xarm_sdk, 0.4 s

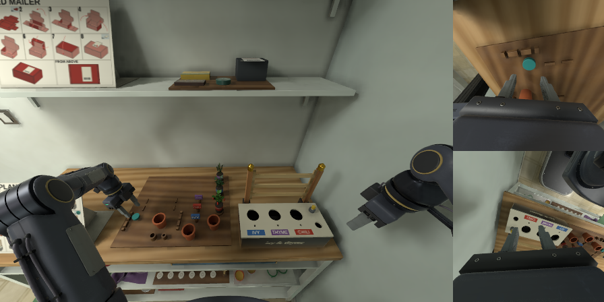R 274 -357 332, 15 7 -99, -43 90 0, 41. L 477 436 83, -9 -26 -96, 97 -24 -2, 50. Base. Camera 60 0 720, 81 -1 -59, -1 -100 0
right.set_servo_cartesian([274.1, -357.0, 332.4, -179.9, 9.7, -154.5])
right.set_gripper_position(321)
left.set_servo_cartesian([477.2, 436.3, 83.3, -178.6, 15.9, 76.3])
left.set_gripper_position(390)
base.move(0.0, 0.0, 0.0)

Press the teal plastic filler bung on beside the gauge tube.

right.set_servo_cartesian([274.0, -356.9, 332.4, -179.9, 9.6, -154.5])
left.set_servo_cartesian([480.1, 456.5, 79.2, -179.5, 15.3, 75.3])
